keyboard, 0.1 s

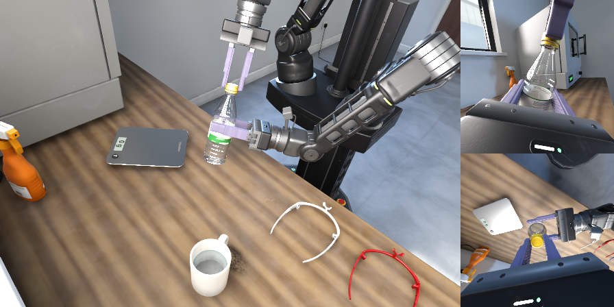R 37 412 712, -17 93 -32, 98 14 -10, 31. L 0 514 677, -98 -13 13, 8 35 93, 61. Camera 1557, 5 67 74, 100 -7 0

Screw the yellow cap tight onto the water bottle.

R> x6 L> x6
